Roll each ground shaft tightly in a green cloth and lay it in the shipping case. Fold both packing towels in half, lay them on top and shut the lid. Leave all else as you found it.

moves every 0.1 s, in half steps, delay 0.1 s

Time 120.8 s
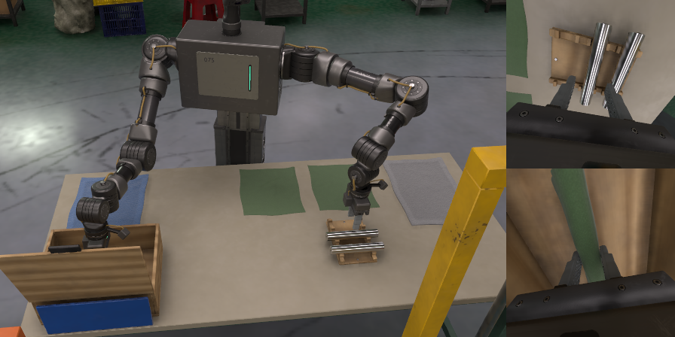C539 R395797499502598483510482402032e412750584 L594787543500600500510500401051e632687581

hold
hold
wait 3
R500494504500500500500
R498498508503500501500
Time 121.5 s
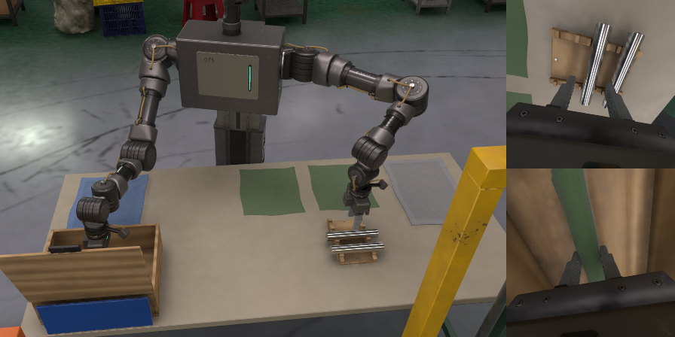C539 R395797499502598483510482402032e412751585 L595787543500600500511500401051e632687581

R499502513
R498504515503498501500
R500506514504498500500
R498506515504500500500
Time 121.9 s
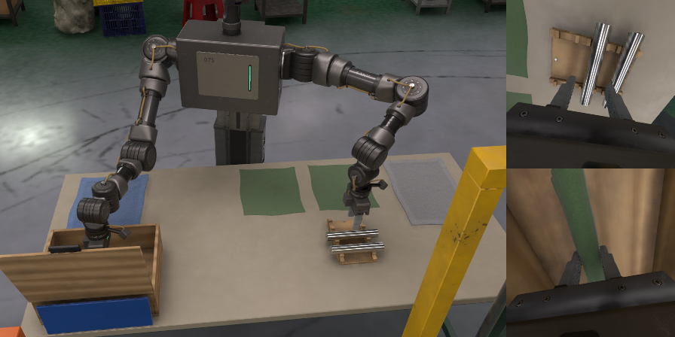C539 R395799502502599485511485402032e412751585 L595787543500600500511500401051e632687581

R499504517506500501500
R499504517506500501500
R501504516506500501500
R499506517506500501500
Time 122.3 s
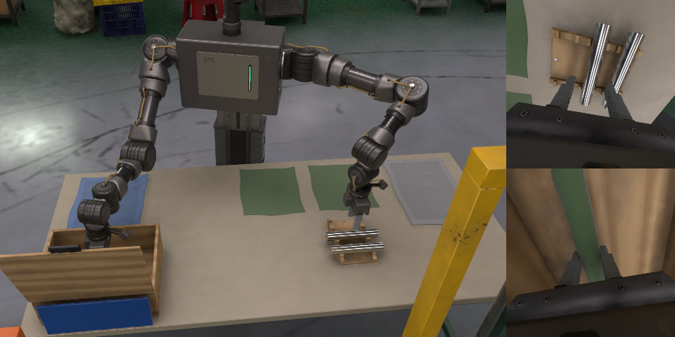C539 R394801504501599489511489401032e411752586 L595787543500600500511500401051e632687581

R498506515507500500500
R499502513507500500500
R501500509
R500498507503500501500
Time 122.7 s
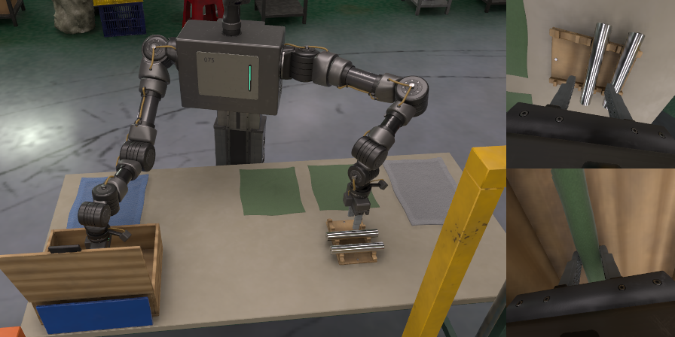C539 R394804507501600494511494401032e411752586 L594787543500600500510500401051e632687581

hold
R499492503
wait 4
R501494502
R501496502
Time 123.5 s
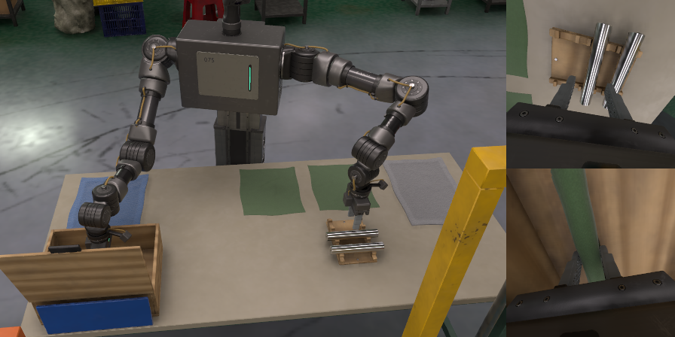C539 R394805508501600495511495401032e411752587 L595787543500600500511500401051e632687581

R501496502
R501496502
R500496500
R501498502501500502500
